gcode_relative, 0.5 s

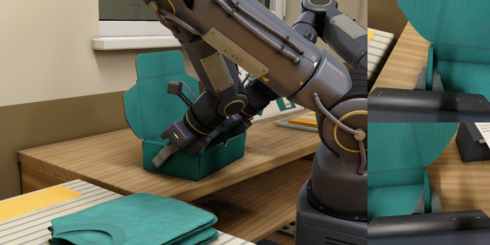R 487 -80 37, 71 3 -70, 4 -100 0, 9. L 477 140 33, 70 3 -71, 4 -100 0, 9. Base. Camera -134 952 326, 55 -81 -20, -83 -56 1

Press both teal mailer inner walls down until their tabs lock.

T1 G91 G1 X-0.2 Y0.4 Z-11.8 A0.2 B0.3 C-0.1 S8.7
T2 G91 G1 X0.2 Y0.0 Z-10.7 A0.1 B0.2 C0.1 S8.1
